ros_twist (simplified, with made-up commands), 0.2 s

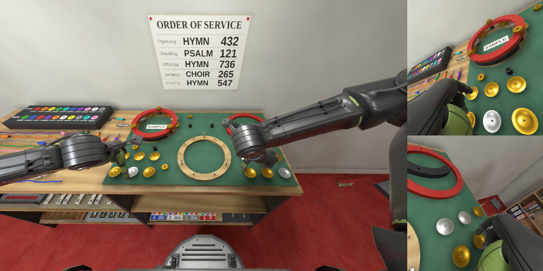R 375 -182 82, -1 1 -100, 49 -87 -1, 47, tips 15 3 124, 15 88 123, 6 44 74, -10 40 66, -21 39 60. L 378 288 86, -1 0 -100, -90 -43 1, 72, tips 15 12 123, 15 -106 124, 6 -44 74, -10 -40 66, -22 -39 60. Base. Head 0 46. Camera 102 1 515, 70 0 -72, 0 -100 0

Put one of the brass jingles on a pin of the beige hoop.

right_twist: {linear: {x: 0.002, y: -0.001, z: -0.016}, angular: {x: 0.00, y: 0.00, z: 0.00}}
right_gripper: {position: 0.033}
right_thumb: {thumb_x: 0.001, thumb_y: 0.051, thumb_z: -0.075}
right_index: {index_x: 0.000, index_y: -0.034, index_z: -0.058}
right_middle: {middle_x: 0.000, middle_y: 0.000, middle_z: 0.000}
right_ring: {ring_x: 0.000, ring_y: 0.000, ring_z: 0.000}
right_little: {little_x: 0.000, little_y: 0.000, little_z: 0.000}
left_twist: {linear: {x: 0.000, y: 0.000, z: 0.000}, angular: {x: 0.00, y: 0.00, z: 0.00}}
left_gripper: {position: 0.072}
left_thumb: {thumb_x: 0.000, thumb_y: 0.000, thumb_z: 0.000}
left_index: {index_x: 0.000, index_y: 0.000, index_z: 0.000}
left_middle: {middle_x: 0.000, middle_y: 0.000, middle_z: 0.000}
left_ring: {ring_x: 0.000, ring_y: 0.000, ring_z: 0.000}
left_little: {little_x: 0.000, little_y: 0.000, little_z: 0.000}
cmd_vel: {linear: {x: 0.000, y: 0.000}, angular: {z: 0.00}}
head: {pan: 0.00, tilt: 0.00}
